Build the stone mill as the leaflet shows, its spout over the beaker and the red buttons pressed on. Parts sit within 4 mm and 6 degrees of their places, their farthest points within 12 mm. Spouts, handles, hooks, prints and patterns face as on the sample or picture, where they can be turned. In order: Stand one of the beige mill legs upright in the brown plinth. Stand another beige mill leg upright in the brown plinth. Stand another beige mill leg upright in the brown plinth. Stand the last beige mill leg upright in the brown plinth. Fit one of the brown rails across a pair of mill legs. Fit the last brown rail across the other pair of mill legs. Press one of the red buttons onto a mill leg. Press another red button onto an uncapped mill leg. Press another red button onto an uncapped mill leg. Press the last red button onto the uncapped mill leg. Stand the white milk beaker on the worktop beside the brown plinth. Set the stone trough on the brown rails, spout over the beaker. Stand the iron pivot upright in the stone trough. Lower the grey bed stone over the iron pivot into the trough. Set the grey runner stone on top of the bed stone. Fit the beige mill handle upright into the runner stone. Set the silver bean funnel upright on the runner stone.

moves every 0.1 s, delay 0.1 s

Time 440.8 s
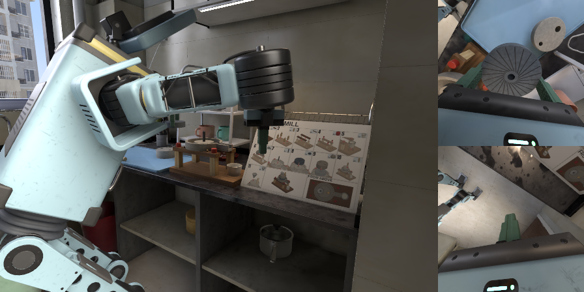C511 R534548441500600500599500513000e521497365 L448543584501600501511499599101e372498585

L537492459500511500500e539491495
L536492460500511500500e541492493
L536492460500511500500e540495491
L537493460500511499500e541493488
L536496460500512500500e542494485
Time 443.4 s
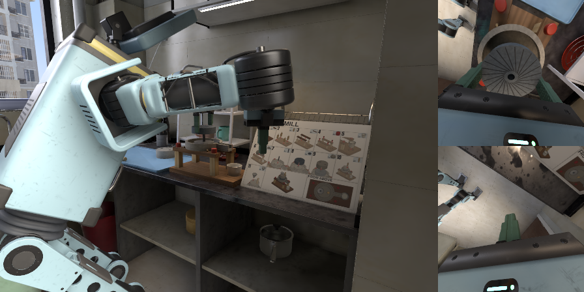C511 R534548441500600500599500513000e521498365 L485545544501600500548499588101e414496572

hold
L500502500
L500508500
L499513499
L499516499
L500515499
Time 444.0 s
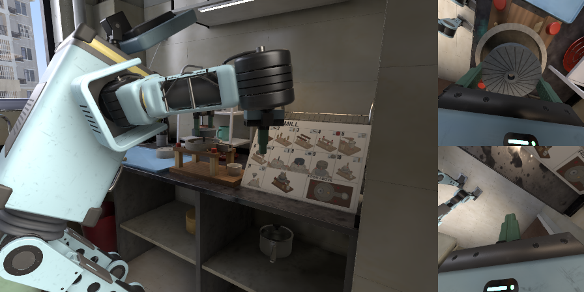C511 R534548441500600500599500513000e521498365 L485550544501600500548499587101e414499573

L500512500e501504500
L500508500e500502500
L500504500e500501500
L500501500e500501500
hold
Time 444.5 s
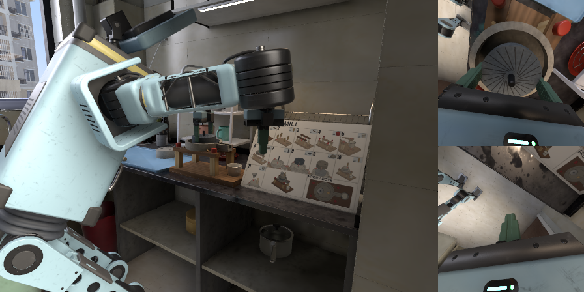C511 R534548441500600500599500513000e521497365 L485555544500600500548500587101e414501573

hold
L500500500
L500501500501500500510
hold
hold
hold
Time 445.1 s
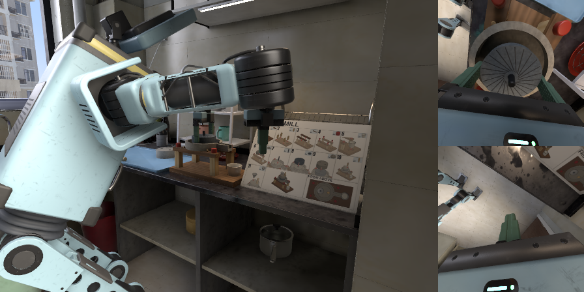C511 R534548441500600500599500513000e521497365 L485555544500600501548499587110e414501573

L500499500
L500496500
L499492500
L497487503500501500500
L493483508500502500500
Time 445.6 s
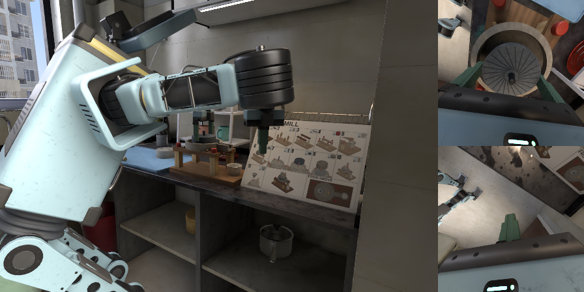C511 R534548441500600500599500513000e521497365 L484552544500600501549499587110e413499573

L485485518500505500500
L477490527499508500500e473494514
L471496534499510500500
L468501538500511500500
L467504539500511500500
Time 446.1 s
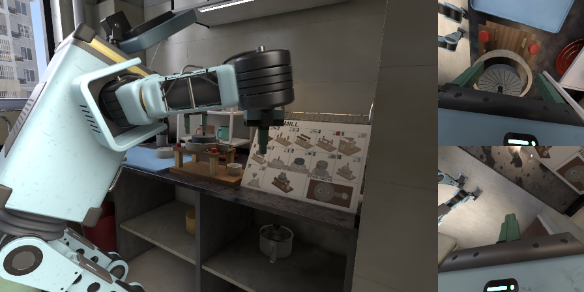C511 R534548441500600500599500513000e521497365 L471548560501600500562499579110e398498580

L467505539500512501500
L467505539500512501500e462502509
L467506539500511500500
L468507538500511500500
L468510538500512500500
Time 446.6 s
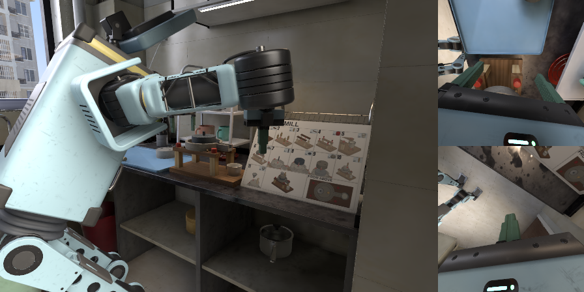C511 R534548441500600500599500513000e521497365 L453551581501600500578500563110e376502585

L468511539501512500500
L467513539501511500500e469505500
L468516537500511500500e473505499
L470519536500512500500e475506498
L473525533500512500500
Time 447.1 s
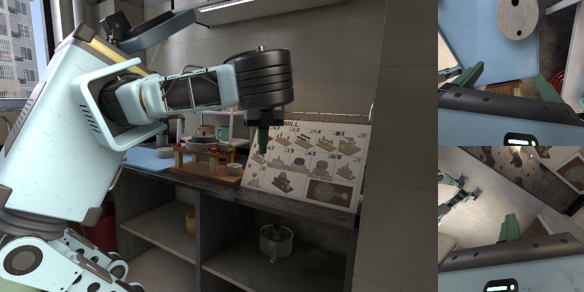C511 R534548441500600500599500513000e521497365 L435559602501600500590499544110e360505585

L476529529500511500500
L481530522500510501500
L488527514501508500500
L494518507501505500500
L498509503
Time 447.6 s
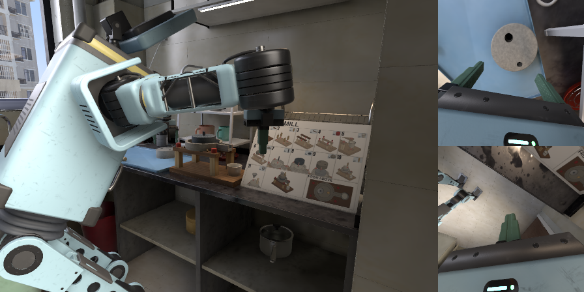C511 R534548441500600500599500513000e521497365 L426573612500600500596500529110e355510585

L500503501
L500501500500500500500
hold
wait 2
L500505499
L501511499
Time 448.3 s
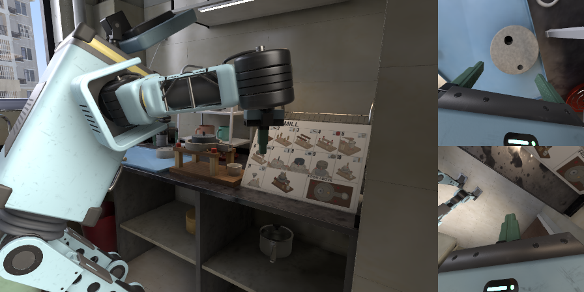C511 R534548441500600500599500513000e521497365 L426575613500600500596500528110e355511585

L501519500
L501524500
L500525500
L499523502
L498517505e505502501
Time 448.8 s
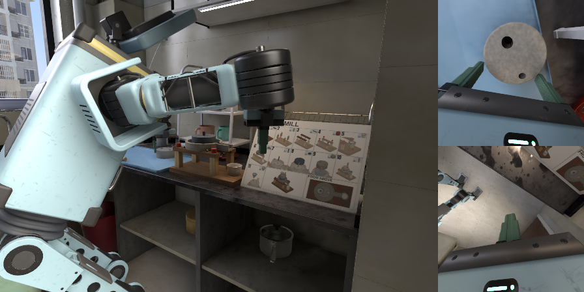C511 R534548441500600500599500513000e521497365 L426587613500600500596500528110e357515585

L498511506
L499504506
L499501505
hold
hold
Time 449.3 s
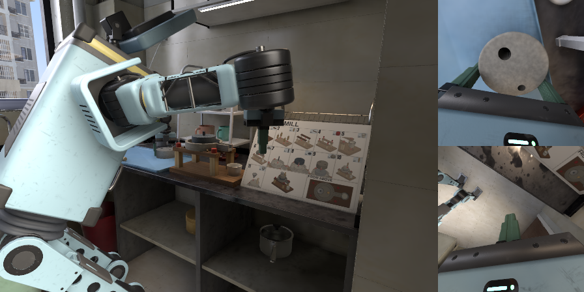C511 R534548441500600500599500513000e521497365 L425590616500600500596500528110e358515585

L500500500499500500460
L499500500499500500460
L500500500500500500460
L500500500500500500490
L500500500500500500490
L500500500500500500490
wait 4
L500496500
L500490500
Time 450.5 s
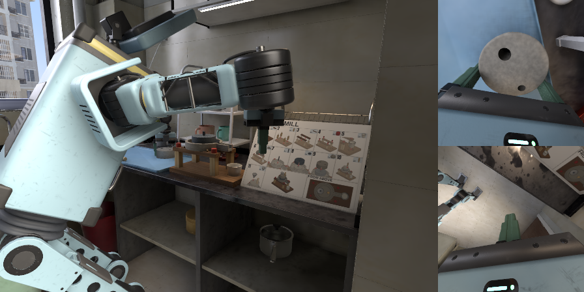C511 R534548441500600500599500513000e521497365 L425590616500600500596500528107e358515585

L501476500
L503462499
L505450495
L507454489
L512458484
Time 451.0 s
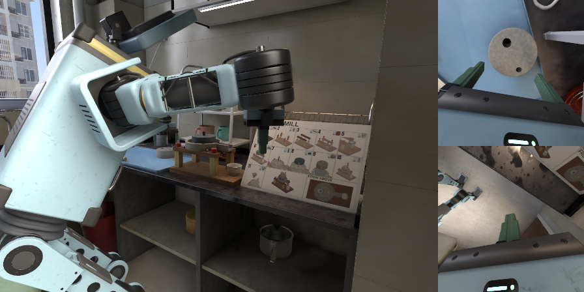C511 R534548441500600500599500513000e521497365 L427570613501600500596499528108e356510585

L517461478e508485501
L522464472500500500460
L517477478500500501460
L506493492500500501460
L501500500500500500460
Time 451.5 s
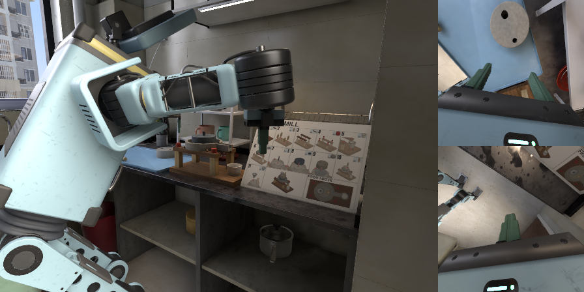C511 R534548441500600500599500513000e521497365 L435555603500600500596500528065e361504585

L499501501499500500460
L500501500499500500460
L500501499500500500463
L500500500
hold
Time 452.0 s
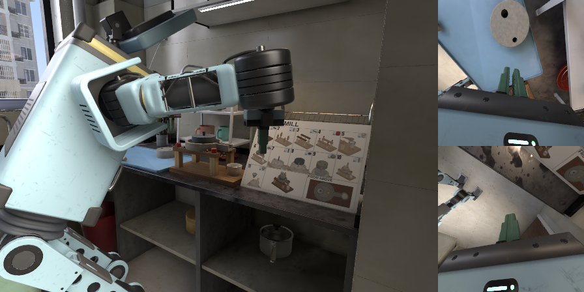C511 R534548441500600500599500513000e521497365 L435556603500600500596500528000e361505585

L499501501500500500540
L495503505500500500540
L490508511500500500540
L486517517500500500540
L483527520500500500540
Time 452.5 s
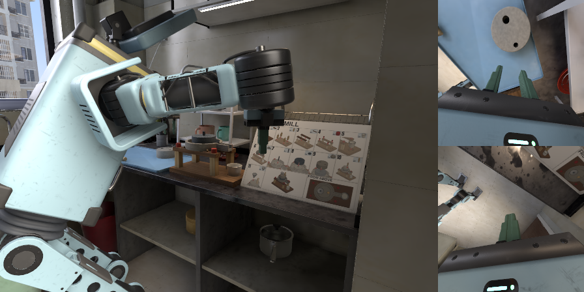C511 R534548441500600500599500513000e521497365 L431560607500600500596500528051e358506585

L485533517500500500540
L490532512500501500540
L496523506500501500530
L499513502
L500505500
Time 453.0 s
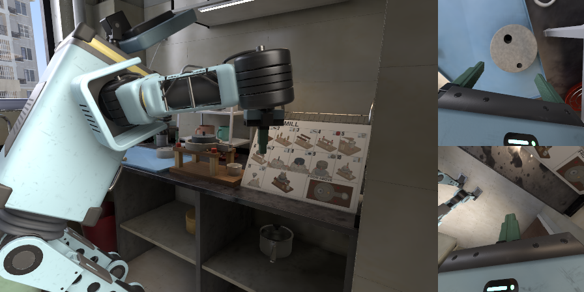C511 R534548441500600500599500513000e521497365 L426574613500600499596501527109e356511585

hold
hold
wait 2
L500505500
L499511500
L499519500
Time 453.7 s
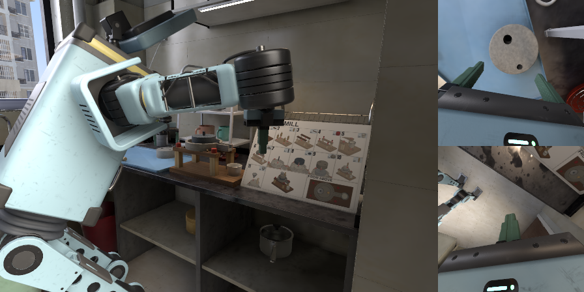C511 R534548441500600500599500513000e521497365 L426576613500600500596500527109e356512585

L499525500501499499500e501504500
L499526501
L499523502500500500500
L499518504
L499511506
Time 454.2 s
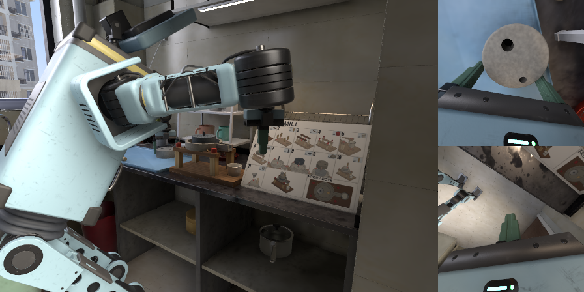C511 R534548441500600500599500513000e521497365 L426589614500600500596500528109e358515585

L498505506
L499501505
hold
hold
L500500500500500500460
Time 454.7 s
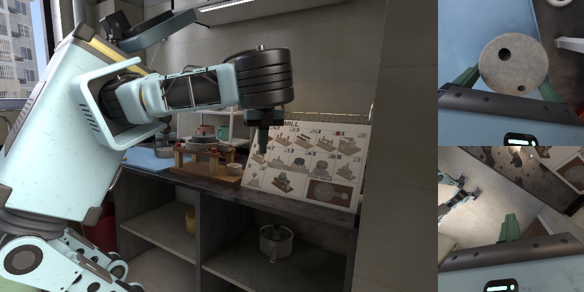C511 R534548441500600500599500513000e521497365 L425590616500600500596500528109e358516585

L499500500500500500460
L500500500500500500490
L500500500500500500490
L500500500500500500490
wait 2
L500498500
L500495500
L500490500
L500485500
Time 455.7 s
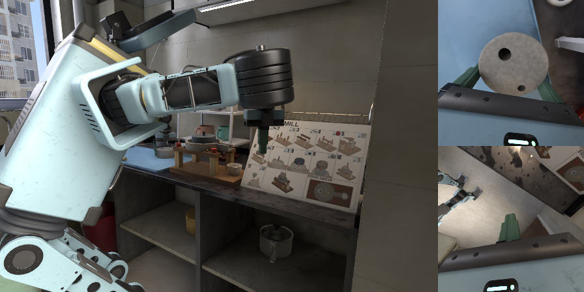C511 R534548441500600500599500513000e521497365 L425589616500600499596500528107e358515585

L501484500
L500484500
hold
hold
L501497499501500500500
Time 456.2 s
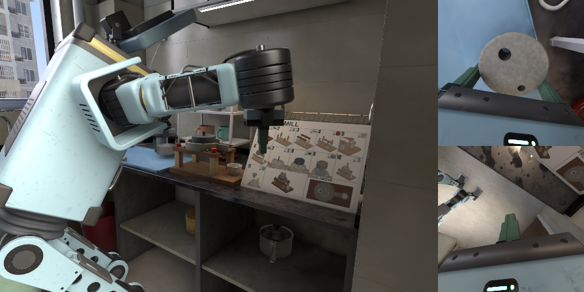C511 R534548441500600500599500513000e521497365 L425585616500600499596500528107e357514585

L501496500
L500494500
L501488499
L502479497
L506466493
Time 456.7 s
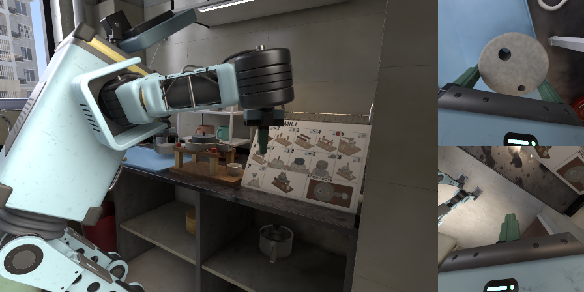C511 R534548441500600500599500513000e521497365 L426581616500600500596500528107e357513585

L509457488e501485501
L514453482e504484501
L518454477e508486501
L522459472e515488502
L526463467e519488502
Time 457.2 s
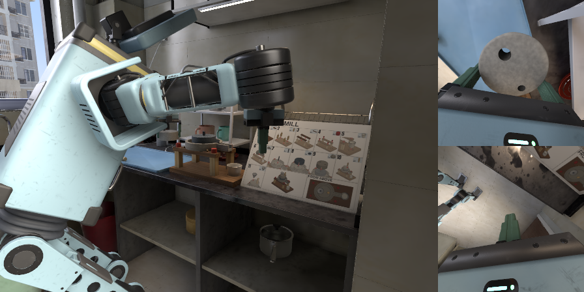C511 R534548441500600500599500513000e521497365 L434559605501600500596500528107e360506585

L528468464e521487501
L529471463e526487501
L530476462501500500500e528489499
L530480461e531490499
L532480460e533487497
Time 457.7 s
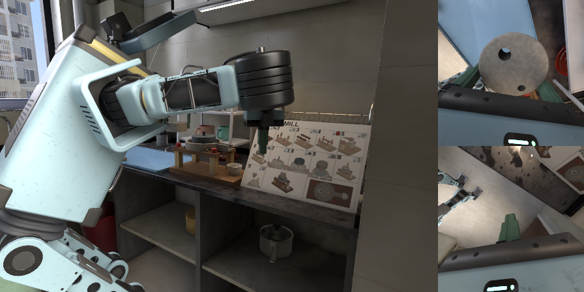C511 R534547441500600500599500513000e521497365 L451545585501600500596499529107e374500585

L531485459e535490495
L532484459e536490493
L532487459e537493491
L532489459e539492488
L532489458e540490485
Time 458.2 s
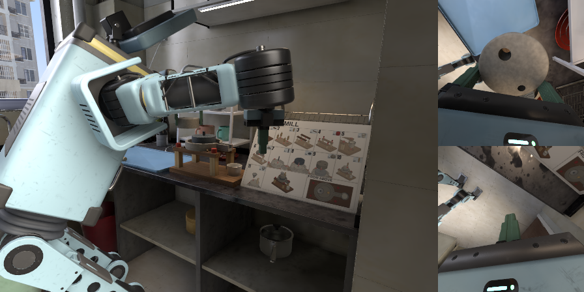C511 R534548441500600500599500513000e521497365 L469540562500600500596500528107e395496581

L532490459e539492483
L531492460e538494481
L527494465501500500500e533494481
L522495472e526494483
L513496483e515495489
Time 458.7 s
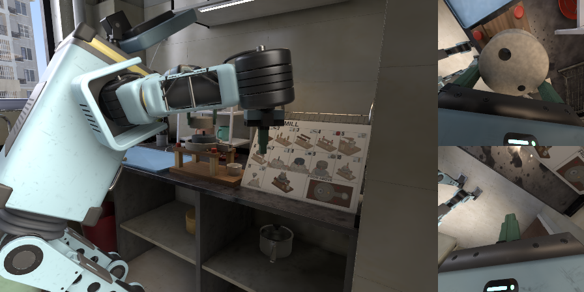C511 R534548441500600500599500513000e521497365 L485537542500600500596500528107e415493571

L506496492e506498495
L501496498e502498498
L500496499e500497499
Le501498499
hold
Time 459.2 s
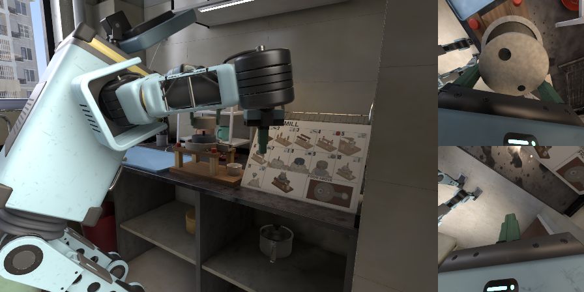C511 R534548441500600500599500513000e521497365 L486537540500600500596500528107e417493570

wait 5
L499496500
hold
hold
hold
L499499499
L499503499
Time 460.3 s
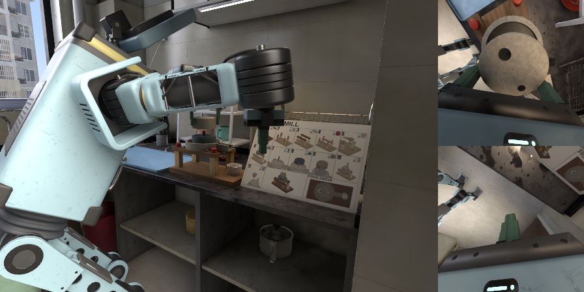C511 R534548441500600500599500513000e521497365 L486537540500600500596500528107e416493570

L499507500
L499508500
L499508500
L500507499
L500507499e499503501
